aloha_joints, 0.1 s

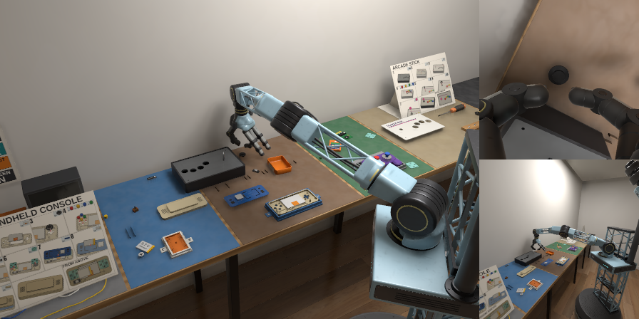R joints 21 71 -49 45 46 77 141, 790 -557 56, 0 -1 -100, -96 27 0, 22, tips 0 -24 158, 30 125 157, 0 21 160, -30 125 157. Torso joints 486. Base. Camera 273 1112 1115, 25 -80 -55, -96 -29 -3
[0.367, 1.245, -0.847, 0.794, 0.811, 1.342, 2.469, 0.15, 0.000, -0.024, 0.158, 0.030, 0.125, 0.157, 0.000, 0.021, 0.160, -0.030, 0.125, 0.157, 0.486, 0.000, 0.000, 0.000]

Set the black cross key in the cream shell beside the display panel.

[0.368, 1.251, -0.845, 0.793, 0.813, 1.337, 2.469, 0.14, 0.000, -0.024, 0.158, 0.030, 0.124, 0.156, 0.000, 0.021, 0.159, -0.030, 0.124, 0.156, 0.486, 0.000, 0.000, 0.000]
